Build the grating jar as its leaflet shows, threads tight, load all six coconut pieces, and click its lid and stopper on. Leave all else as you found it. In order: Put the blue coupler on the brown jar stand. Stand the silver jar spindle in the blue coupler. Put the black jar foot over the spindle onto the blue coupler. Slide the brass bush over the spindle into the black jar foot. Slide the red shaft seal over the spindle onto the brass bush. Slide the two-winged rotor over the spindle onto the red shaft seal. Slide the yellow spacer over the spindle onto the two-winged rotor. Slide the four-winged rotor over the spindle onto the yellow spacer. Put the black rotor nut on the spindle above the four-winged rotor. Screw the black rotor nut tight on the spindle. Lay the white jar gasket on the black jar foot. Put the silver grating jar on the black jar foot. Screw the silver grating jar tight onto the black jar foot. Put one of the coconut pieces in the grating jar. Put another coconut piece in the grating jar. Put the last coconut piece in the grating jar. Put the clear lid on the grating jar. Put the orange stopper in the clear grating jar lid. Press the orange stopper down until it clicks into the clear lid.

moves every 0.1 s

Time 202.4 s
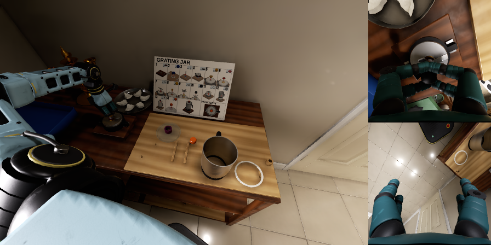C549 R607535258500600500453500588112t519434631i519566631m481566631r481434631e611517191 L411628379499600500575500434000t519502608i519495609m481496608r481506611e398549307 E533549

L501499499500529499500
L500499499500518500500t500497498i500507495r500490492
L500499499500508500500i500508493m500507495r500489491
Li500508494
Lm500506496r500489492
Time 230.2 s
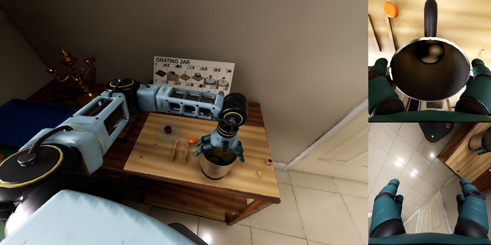C549 R607535258500600500453500588112t519434631i519566631m481566631r481434631e610517191 L534622321499600500599500485112t519583621i519418621m481418621r481582621e459568336 E533549

hold
Lt500501499
Lt500497501i500506503m500506503r500493504
Lt500493504i500512506m500512506r500486507
Lt500491505i500514507m500514507r500484508
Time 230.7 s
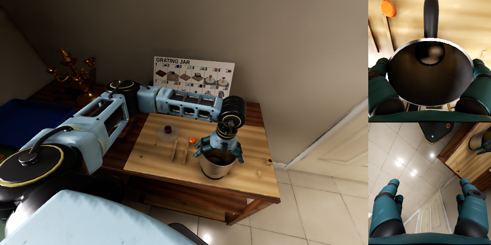C549 R607535258500600500453500588112t519434631i519566631m481566631r481434631e610517191 L534624321500600500599500485112t519581621i519421623m481420622r481581621e459569336 E533549

Lt500487507i500520509m500521509r500476510
Lt500478509i500534511m500535511r500462512
Lt500477508i500536510m500537510r500460511
Lt500478508i500536510m500536510r500461511
Li500535509
Lm500535509
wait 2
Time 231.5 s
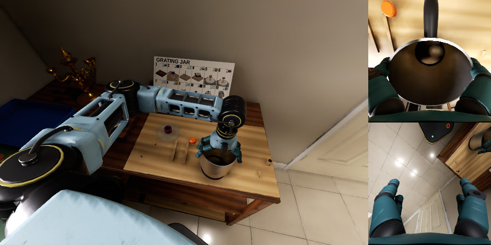C549 R607535258500600500453500588112t519434631i519566631m481566631r481434631e610517191 L534623321500600500599500485112t519575624i519426625m481426624r481576624e459569336 E533549

L497487501500499500500
L492474503500495500500
L480467509501485500500
L466469514501473500500
L456475519501465500500
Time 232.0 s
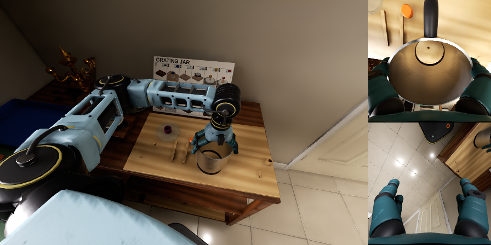C549 R607535258500600500453500588112t519434631i519566631m481566631r481434631e610517191 L527615324500600500600500504112t519575624i519426625m481426624r481576624e453566336 E533549

L451480522500461500500
L450483523500460500500
L450484523500460501500i500533509r500461510
L450484523500460501500
L449485523500460501500
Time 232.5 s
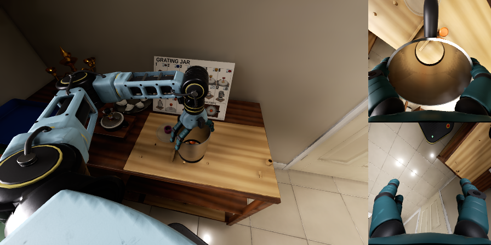C549 R607535258500600500452500588112t519434631i519566631m481566631r481434631e610517191 L508609333501600500583500557112t519575624i519426625m481426624r481576624e433562333 E533549

L449485522500459501500
L449485522500459501500
L450485522500459501500
L450485523500460501500
L450485522500460501500
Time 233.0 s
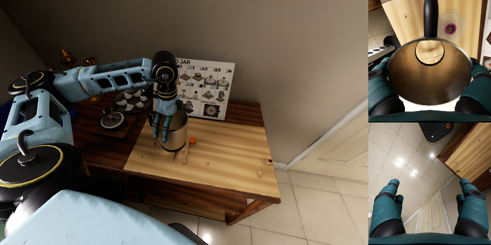C549 R607535258500600500452500588112t519434631i519566631m481566631r481434631e611517191 L488603343501600499539500592112t519575624i519426625m481426624r481576624e415557325 E533549

L450485522501460501500
L450485522501460501500
L450485522500460501500
L451485522500460501500t499480507i501532509m501534509r501460510
L451485522500460501500
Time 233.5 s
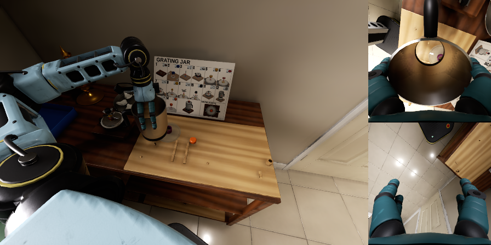C549 R607535258500600500452500588112t519434631i519566631m481566631r481434631e611517191 L468598352501600500483501599112t519575624i519426625m481426624r481576624e403553314 E533549

L451485522500460501500
L450485522500460501500
L450485522501460501500
L451485521501460501500
L451486521500460501500
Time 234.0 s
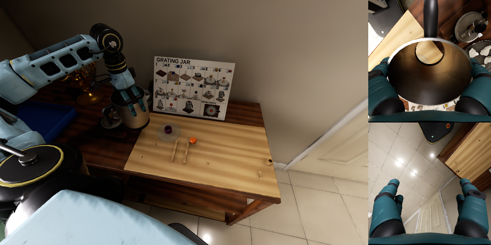C549 R607535258500600500452500588112t519434631i519566631m481566631r481434631e611517191 L448593362501600500432501574112t519574624i519426625m481426624r481575624e397550306 E533549

L451485521500460501500
L451485522500460501500
L451485521500460501500
L451487521500460501500
L452489521500460501500
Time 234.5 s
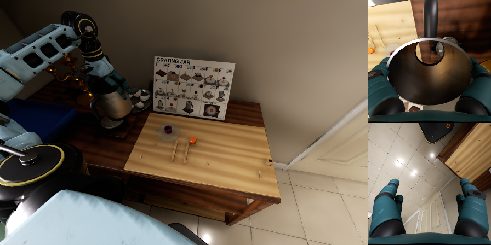C549 R607535258500600500452500588112t519434631i519566631m481566631r481434631e611517191 L428588371501600499403501525112t519574624i519426625m481426624r481575624e396548303 E533549

L452492521501460501500
L453496521501461501500
L460502517501467501500t499481507i501532509m501535509r501460510
L469507513500475501500i501532509m501535509r501460510
L482508507500485501500i501532509m501535509r501460510
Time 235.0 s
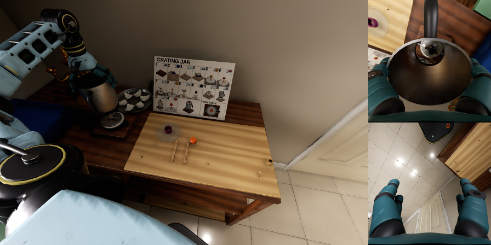C549 R607535258500600500452500588112t519434631i519566631m481566631r481434631e611517191 L412588378501600500402501480112t519574624i519426625m481426624r481575624e397549305 E533549

L492506503i501532509m501535509r501460510
Lt499481507i501532509m501535509r501460510
L500500498i501532509m501535509r501460510
Li501532509m501535509r501460510
Li501532509m501535509r501460510
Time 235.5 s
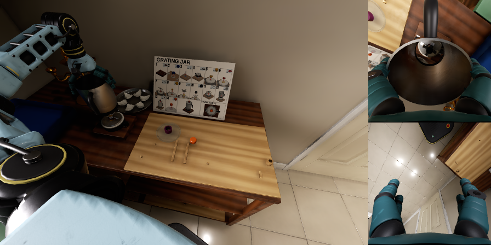C549 R607535258500600500453500588112t519434631i519566631m481566631r481434631e611517191 L410591379500600500403500474112t519574624i519426625m481426624r481575624e397549305 E533549

Li501532509m501535509r501459510
Li501532509m501535509r501459510
Li501532509m501535510r501459510
Li501532509m501535510r501459510
L502497497i501532509m501535510r501459510
Li501532509m501535510r501459510
L502497497i501531509m501535510r501459510
Li501531509m501535510r501459510
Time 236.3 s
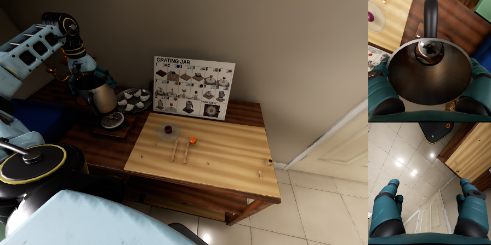C549 R607535258500600500453500588112t519434631i519566631m481566631r481434631e611517191 L410590379500600500403500474112t519574624i519426624m481425624r481575624e397549305 E533549

Li501531509m501535510r501459510
L501497498i501531509m501535510r501459510
Li501531509m501535510r501459510
L501499498i501531509m501535510r501459510
L500507498i501531509m501535510r501459510
L500517497i501531509m501535510r501459510
L500526497i501531509m501535510r501459510
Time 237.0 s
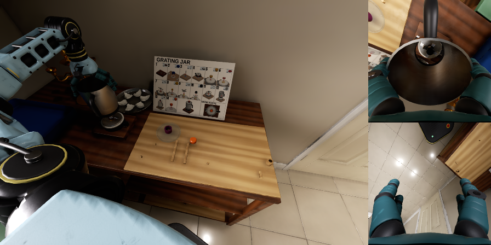C549 R607535258500600500452500588112t519434631i519566631m481566631r481434631e611517191 L411593379500600500403500475112t519574624i519426624m481425624r481575624e397549304 E533549

L500530498i501531509m501535510r501459510
L500530498i501531509m501535510r501459510
L500526498i501531509m501535510r501459510
L500522497i501531509m501535510r501459510
L501518497i501531509m501535510r501459510
